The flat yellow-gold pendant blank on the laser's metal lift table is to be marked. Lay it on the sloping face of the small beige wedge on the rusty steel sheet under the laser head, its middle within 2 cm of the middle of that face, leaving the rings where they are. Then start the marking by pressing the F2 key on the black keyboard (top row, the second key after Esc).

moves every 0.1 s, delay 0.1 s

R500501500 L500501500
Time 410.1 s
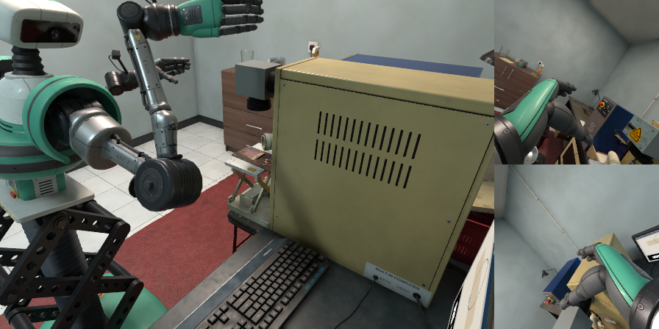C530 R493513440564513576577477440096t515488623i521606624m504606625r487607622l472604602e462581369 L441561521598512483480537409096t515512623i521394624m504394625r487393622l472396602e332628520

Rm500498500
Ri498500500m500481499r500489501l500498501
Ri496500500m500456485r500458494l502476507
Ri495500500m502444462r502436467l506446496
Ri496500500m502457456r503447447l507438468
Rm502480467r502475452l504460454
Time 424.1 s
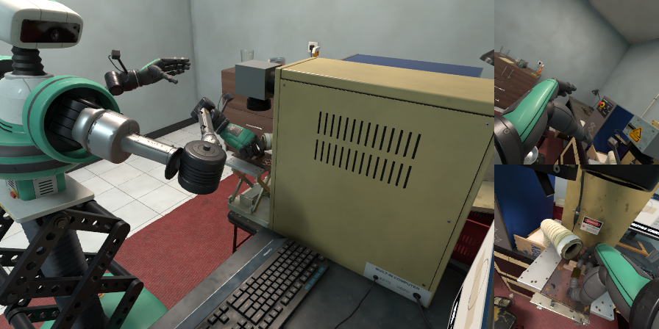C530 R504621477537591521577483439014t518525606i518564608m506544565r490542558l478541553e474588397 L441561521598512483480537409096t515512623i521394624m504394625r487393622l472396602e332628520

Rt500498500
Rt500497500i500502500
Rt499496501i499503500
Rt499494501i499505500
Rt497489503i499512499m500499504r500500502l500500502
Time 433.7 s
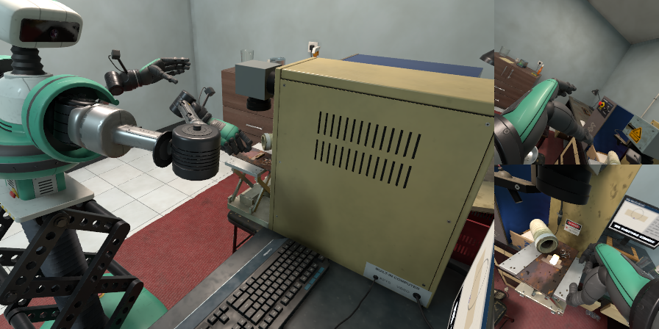C530 R490613465534592519582481446029t516516607i516577608m506543574r490540566l479539559e473573387 L441561521598512483480537409096t515512623i521394624m504394625r487393622l472396602e331628519

hold
hold
hold
hold
Rt512506502i500507504m500500505r500500501
Rt537524502i501525508m499508528r499499513l500500502
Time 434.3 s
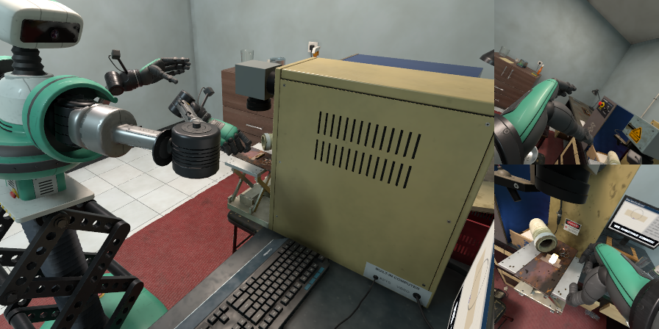C530 R490612465534592519582481446029t516516607i516577608m506543574r490540566l479539559e473572387 L441561521598512483480537409096t515512623i521394624m504394625r487393622l472396602e332628520

Rt551544492i502551499m497548551r496523546l497506527
Rt543560477i509554488m498593535r492573549l488537545
Rt513563466i508537485m499597504r493604517l478574529
Rt491549470i508517488m500563481r495585487l481576501
Rt488527481i504506494m501522485l493546487
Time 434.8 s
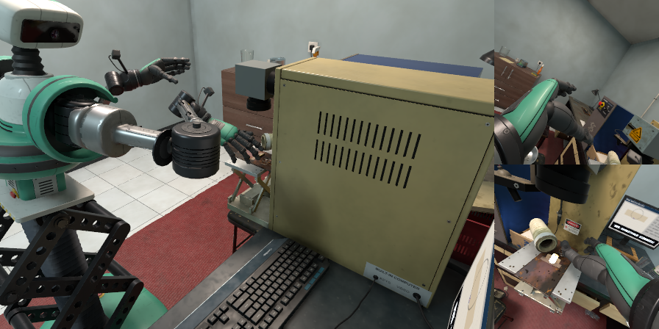C530 R490613465534592519582481446038t572585585i523638602m504637617r482623615l461589605e473572387 L441561521598512483480537409096t515512623i521394624m504394625r487393622l472396602e332628519

Rt491508495i499494506m500499500r500508492l500513491
Rt496489508i492466524m499463517r501482512l501499501
Rt489472515i491433530m500415504r504431518l506470513
Rt478459512i495418518m502406469r507403486l514432500
Rt466454498i499437503m503436451r507420453l517428472
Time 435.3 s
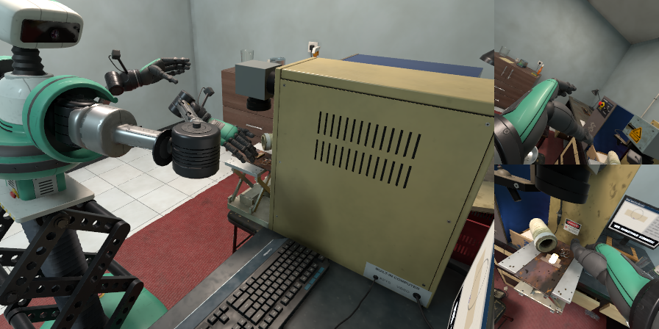C530 R490613465534592519582481446000t549578588i517582629m504566615r486578617l466586604e473572387 L441561521598512483480537409096t515512623i521394624m504394625r487393622l472396602e332628519

Rt474469495i500468496m502477461r504462454l511453460
Rt484481496i500489497l506486470
Rt492493497i500501500m500499495r500499493l503499487
Rt495498497r500500495l501500494
R500502496498500500500t498500497i500501500e500493499
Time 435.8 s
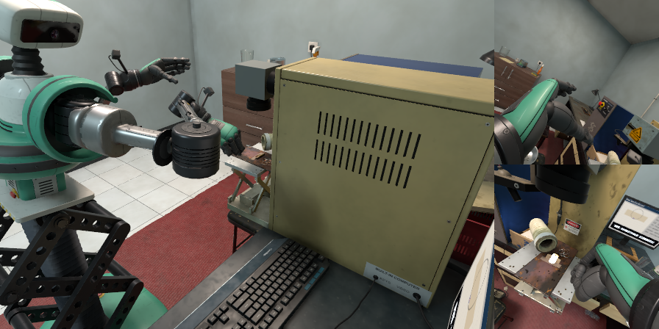C530 R490613465534592519582481446000t523544583i517548624m506543575r490540569l477538562e473572387 L441561521598512483480537409096t515512623i521394624m504394625r487393622l472396602e332628519

R501502490495501500500e500487497
R502502483493502499500t499501498i499502501e498484496
R503503478491503500500i500502501e497481493 Le500497499
R503504475490503500500e496480492 Le501498499
R507508470489502500500e493490485 Le503501500
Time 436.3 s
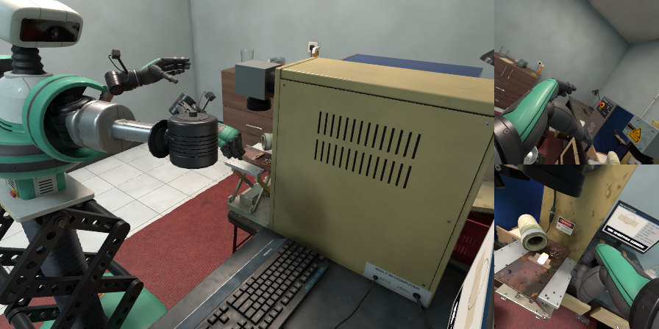C530 R492613457535593508581474447000t521544580i517548625m506543574r490540566l478539560e473566385 L441561521598512483480537409096t515512623i521394624m504394625r487393622l472396602e331628519

R511511463488501499500e489505475
R515516459489499500500e481522465
R518520457490497501500e472534457
R521524456492496501500e465537456
R524525457494495500500e460528457
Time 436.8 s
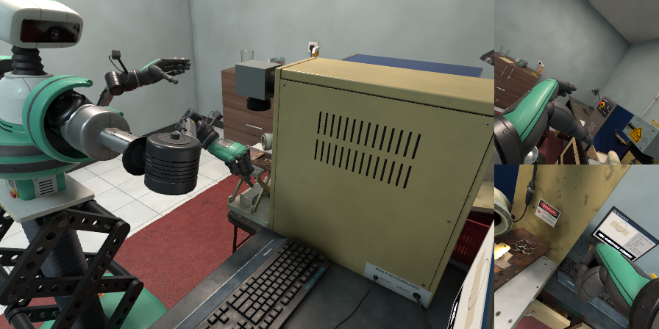C530 R499620437535593492582466454000t521544580i518548625m506543574r490540566l478539560e465571371 L441561521598512483480537409096t515512623i521394624m504394625r487393622l472396602e332629519

R527525457495493500500e459510460
R529525458496492500500e463497467
R529525460498491500500
R529524464499491500500
R529523465499490500500
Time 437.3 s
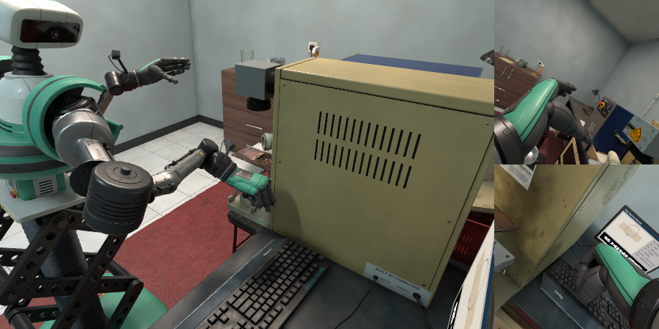C530 R512633417534593490587465467000t521544580i518548625m506543574r490540566l478539560e446577353 L441561521598512483480537409096t515512623i521394624m504394625r487393622l472396602e332629519

R530523466500490500500
R531523465500489500500
R531522466500489500500e485498492
R529519468499489500500
R526516472499490500500
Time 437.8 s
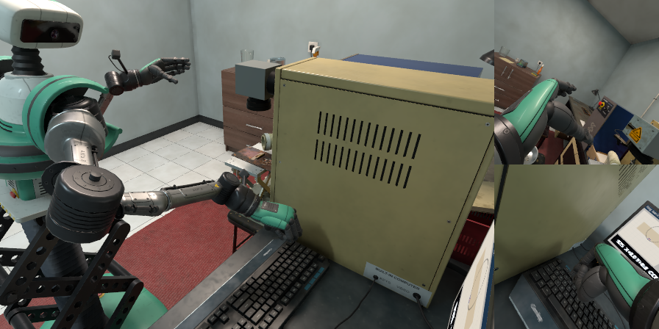C530 R529645398534594495593466485000t521544580i518548625m506543574r490540566l478539560e435575346 L441561521598512483480537409096t515512623i521394624m504394625r487393622l472396602e332629519

R522512477499491500500
R517508483500494500500
R511505490500496500500
hold
R501501499
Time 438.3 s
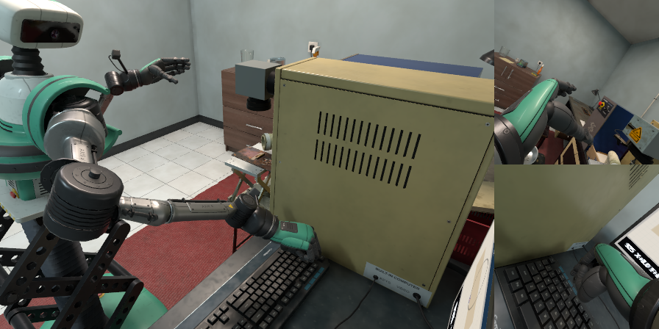C530 R536649391534594498594466495000t521544580i518548625m506543574r490540566l478539560e436574346 L441561521598512483480537409096t515512623i521394624m504394625r487393622l472396602e332629519

hold
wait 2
R502506501
R503512502
R505518503
R505521504
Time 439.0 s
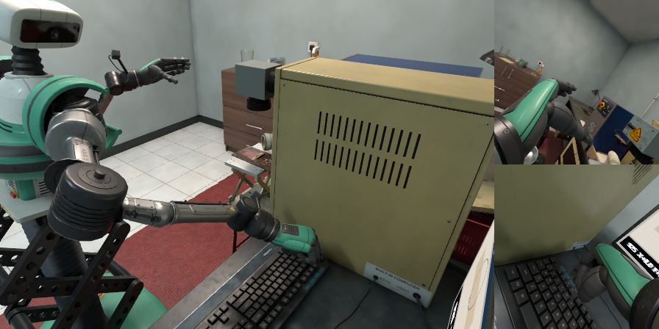C530 R537651391534594498594466495000t521544580i518548625m506543574r490540566l478539560e437574347 L441561521598512483480537409096t515512623i521394624m504394625r487393622l472396602e332629519

R504518503
R502513502
R500510500
R499508500
hold
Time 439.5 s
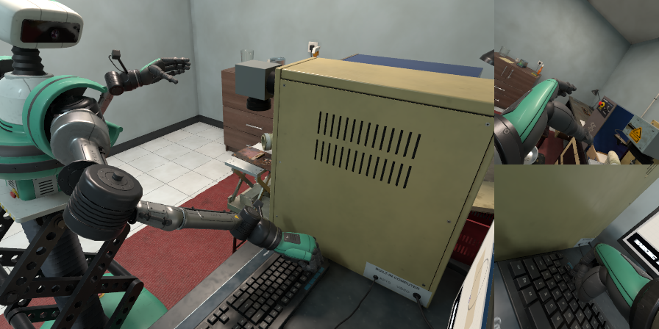C530 R538658392534594498594466495000t521544580i518548625m506543574r490540566l478539560e441577350 L441561521598512483480537409096t515512623i521394624m504394625r487393622l472396602e332629519

R500504500
Ri499499500
hold
Ri499499500
R500501499
R500496499
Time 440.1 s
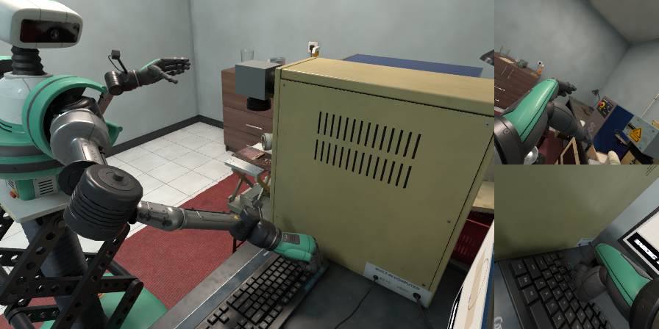C530 R538658392534594498594466495000t521544580i517548625m506543574r490540566l478539560e442577350 L441561521598512483480537409096t515512623i521394624m504394625r487393622l472396602e332629519

R497486499501502500500i500499500
R492475498503505501500e484496491 Le501499501
R485469497504509502500i500501500
R480469495506513503500
R477470495507515503500
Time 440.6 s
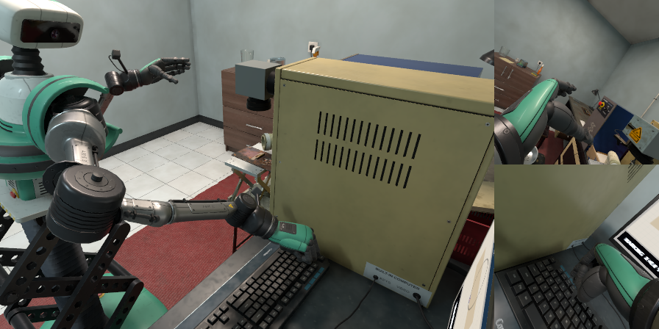C530 R533646391532595499593469482000t521544580i517547624m506543574r490540566l478539560e434575346 L441561521598512483480537409096t515512623i521394624m504394625r487393622l472396602e332629519

R476471495508516503500
R476471495508516503500
R476472494507516503500e480501494
R480476495506514503500e483503495
R485483497504510503500
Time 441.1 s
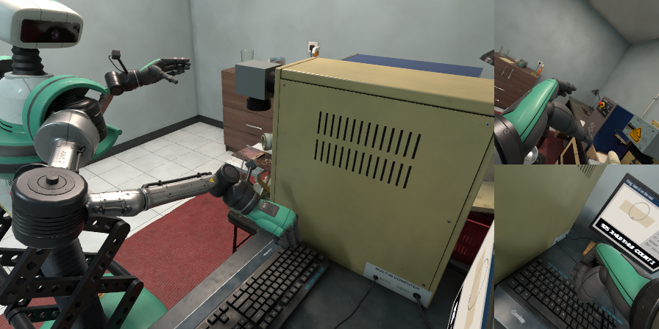C530 R522633389528596503587476456000t521544580i517547624m506543574r490540566l478539560e425574342 L441561521598512483480537409096t515512623i521394624m504394625r487393622l472396602e332629519

R492491499503506502500
hold
hold
R500501499
hold
Ri500499500
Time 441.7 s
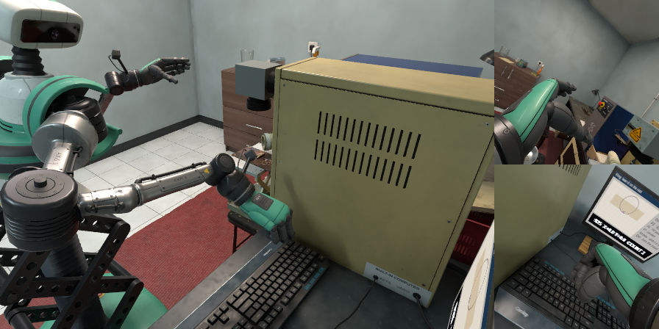C530 R519629388526596504584480449000t521544580i517547624m506543574r490540566l478539560e422574342 L441561521598512483480537409096t515512623i521394624m504394625r487393622l472396602e332629519

Rt500500508i499507502m500500504r500500501
Rt498492530i499527505m499503521r500499513l501498505
Rt496467543i500543503m498525542r499507537l500501526
Rt495449534i504549498m498549544r498544553l497525546
Rt496453516m499558530r498561542l493559539
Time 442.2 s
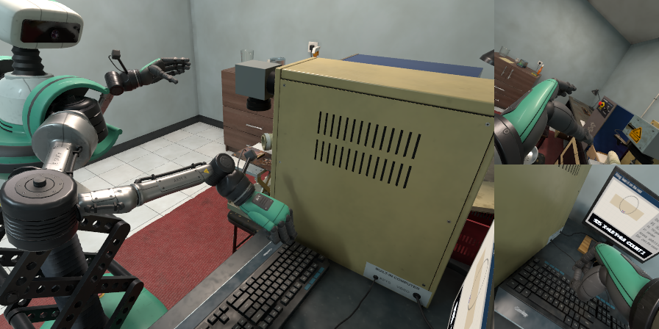C530 R519629388526596504584479449023t518529617i516579629m505553606r489540591l479536576e422574342 L441561521598512483480537409096t515512623i521394624m504394625r487393622l472396602e332629519

Rt498470501i502519496r499554519l494563517
Ri502509497m500520501r500525502l498539500
Rm500507499r500514498l500515495
hold
Rl500505497
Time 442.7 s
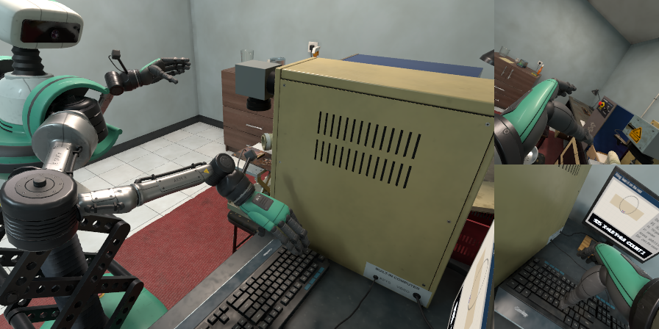C530 R519629388526596504584479449096t515489623i521602625m504605625r488600623l472599605e422574342 L441561521598512483480537409096t515512623i521394624m504394625r487393622l472396602e332629519

hold
hold
Rl500500501
hold
Rl500500501
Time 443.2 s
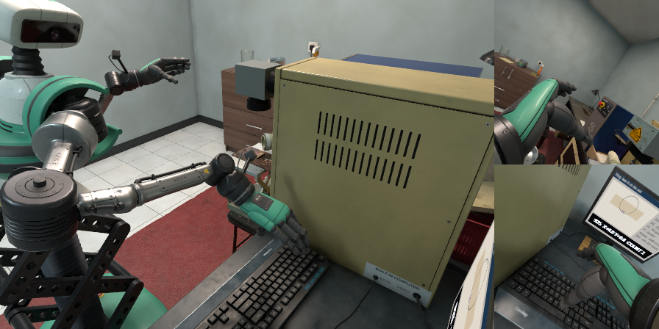C530 R519629388526596504584479449096t515488623i521601626m504606625r488607622l472604602e422574342 L441561521598512483480537409096t515512623i521394624m504394625r487393622l472396602e332629519

hold
Rl500502499
hold
hold
hold
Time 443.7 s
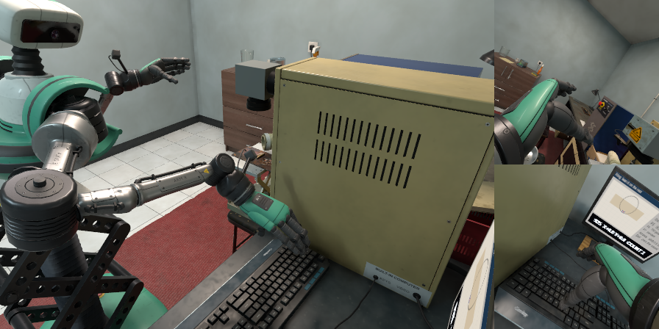C530 R519629388526596504584479449096t515488623i521601626m504606625r488607622l472605602e422574342 L441561521598512483480537409096t515512623i521394624m504394625r487393622l472396602e332629519

hold
hold
hold
hold
hold
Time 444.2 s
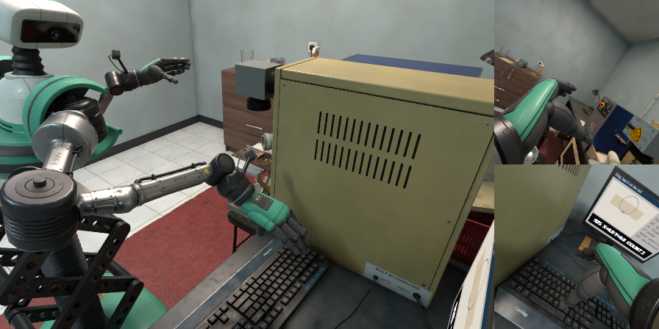C530 R519629388526596504584479449096t515488623i521601626m504606625r488607622l472605602e422574342 L441561521598512483480537409096t515512623i521394624m504394625r487393622l472396602e332629519

done
